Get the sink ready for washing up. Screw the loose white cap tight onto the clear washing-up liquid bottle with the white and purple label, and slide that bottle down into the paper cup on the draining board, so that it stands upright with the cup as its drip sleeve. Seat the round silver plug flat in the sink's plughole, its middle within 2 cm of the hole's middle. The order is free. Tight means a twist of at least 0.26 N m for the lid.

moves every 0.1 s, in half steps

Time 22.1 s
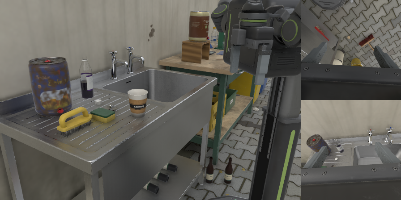C521 R524481586417544534543513589110e617463623 L561546415500600500522500402110e617446397

R503500501 L503500501
R502500499
R496508493496496497500
R489518483492490493500
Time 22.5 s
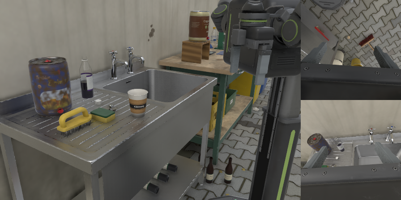C521 R523482586417545533542514590110e616463623 L561546415500600500522500402110e616446397

R481532472488484486500
R476546458481478481500
R473556444475474477500
R474562432468470474500
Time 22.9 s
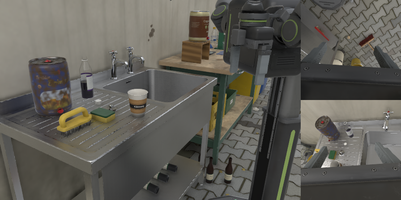C521 R517494575422562509529523593110e606462627 L561546415500600500522500402110e616446397

R480568422461468468500
R487570412453466466500
R492566405446466465500
R497558403438470462500 L503498501
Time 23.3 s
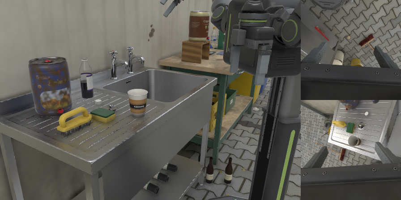C521 R514509555443575465515551585110e588467634 L561546415500600500522500402110e616446397

R501544405430476460500
R499528411423484459500
R492514423418492459500
R480504443416502460500
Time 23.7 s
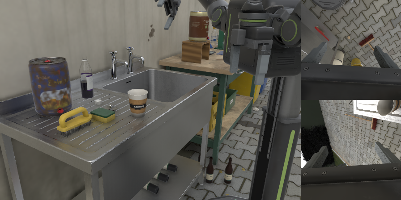C521 R512514537470554421530584546110e570483641 L561546415500600500522500402110e617446397

R465500466415512458500
R449502493417522457500
R435512518421534455500
R426530540427544454500
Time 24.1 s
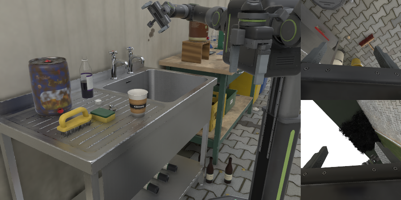C521 R498517537463509408562577483110e562512646 L561546415500600500522500402110e617447397

R422550563433548453500
R425572581440552454500
R436596594448556452500
R454614598457556450500e564590489 Le495498503
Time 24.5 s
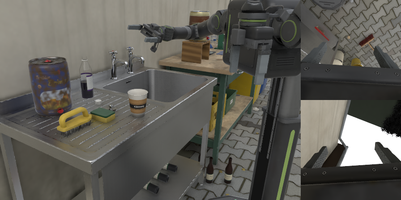C521 R482535555429493430564533431110e571540646 L561546415500600500522500402110e617447397

R472622598465552453500
R489626593472548454500
R504624583475544456500
R519614571481538463500
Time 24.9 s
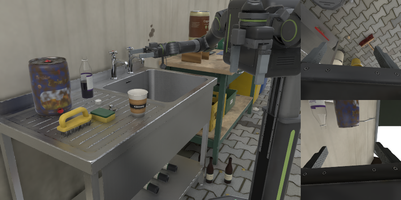C521 R480563574409508459541497409110e586556642 L561546415500600500522500402110e617447397

R526600559485532467500
R526580545491526473500
R523558531494518479500
R516536519495510487500
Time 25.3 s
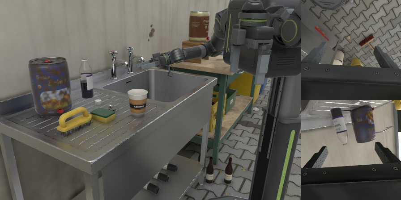C521 R484579582406522474524485404110e596562638 L561546415500600500522500402110e617447397

R509516509
R504502503499502498500
hold
hold
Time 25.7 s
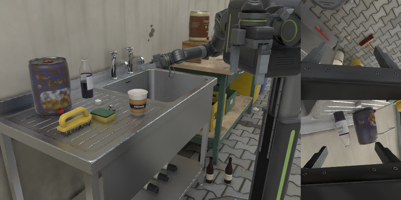C521 R485581584406525475521483404110e597562638 L561546415500600500522500402110e617446397

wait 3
R504496498
hold
R504498500
R504498500
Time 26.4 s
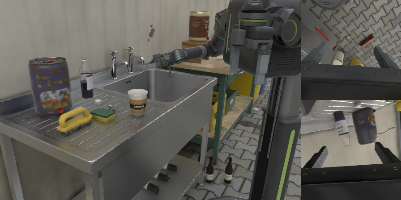C521 R485580584406525475521483404110e597562638 L561546415500600500522500402110e617447397

hold
hold
L504500500502498499500
L507500505504496498500
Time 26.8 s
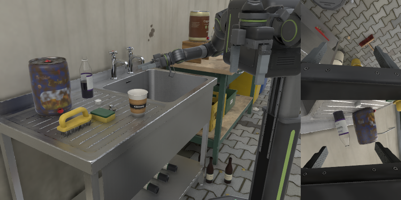C521 R485580583406525475521483404110e597562638 L562546415501600501523501403110e617447397

L510502511507492496500
L515504517510490493500
L519504524515486490500
L520502530518482486500
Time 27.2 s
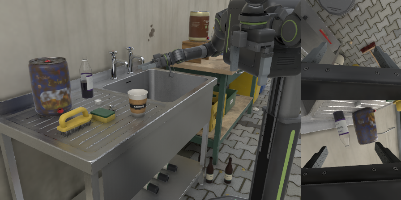C521 R485580584406525475521483404110e597562638 L564547420506599511532508406110e616447396

L521502536520478485500
L523500544523474484500
L524496551527470479500
L521492554529468478500
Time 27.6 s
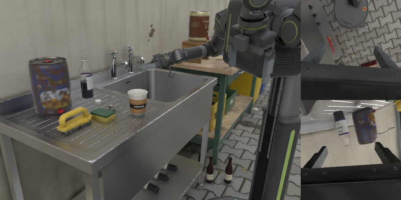C521 R485580583406525475521483404110e597562638 L569546430516594531552518417110e613447396

L516486557531464477500
L511480562535462475500
L503474563536460475500
L496468563537456472500
